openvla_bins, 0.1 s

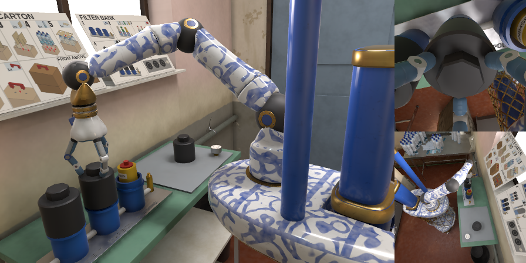R -279 99 795, 5 94 33, 96 -13 24, 62, tips 0 -39 147, 34 19 146, -34 19 146. Base. Camera 541, -5 -94 -32

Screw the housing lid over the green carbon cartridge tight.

128 128 128 128 128 128 111 128 128 128 128 128 128 128 128 128 128 128 128
